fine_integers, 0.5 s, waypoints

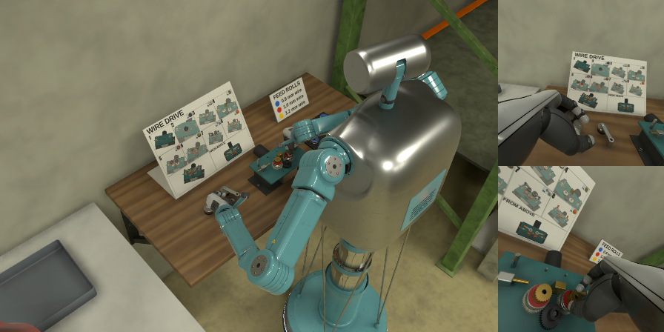R 400 -41 117, 0 0 -100, 86 -50 0, 10, tips 15 30 124, 16 64 125, 7 45 63. L 350 316 157, 26 -70 -67, -94 -35 0, 22, tips 15 -29 125, 24 -66 126, 6 -65 126. Base. Camera -483 970 1461, 50 -46 -73, -67 -74 0
40014,-4087,11658,27212,15656,-7,969,1476,2951,12415,1604,6381,12490,671,4460,6285,34994,31576,15703,20575,-14337,9166,2180,1484,-2860,12450,2417,-6569,12578,610,-6510,12553,0,0,0

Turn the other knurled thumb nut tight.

39992,-4100,11771,27068,15873,-78,0,1534,3045,12420,1662,6328,12519,671,4463,6274,35004,31527,15699,20560,-14330,9174,2219,1485,-2869,12450,2421,-6623,12577,610,-6471,12556,1,-11,-2
